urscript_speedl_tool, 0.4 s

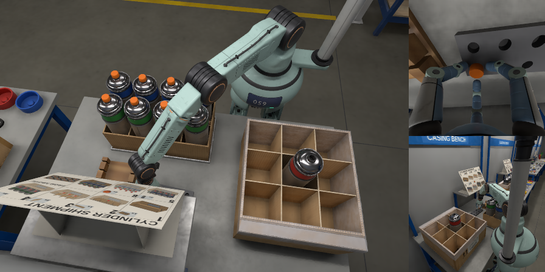R -229 1045 271, -7 98 -17, 66 -8 -75, 40, tips 0 -27 147, 24 14 146, -24 14 147. Base. Camera 1083, 0 88 47, 100 0 0

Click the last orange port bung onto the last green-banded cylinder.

speedl(in_tool([0.000, 0.000, 0.000, 0.00, 0.00, 0.00]), a=5)
rq_move(220)
set_thumb([0.000, 0.021, -0.002])
set_index([-0.017, -0.009, -0.003])
set_middle([0.017, -0.010, -0.002])
set_base([0.000, 0.000, 0.000])
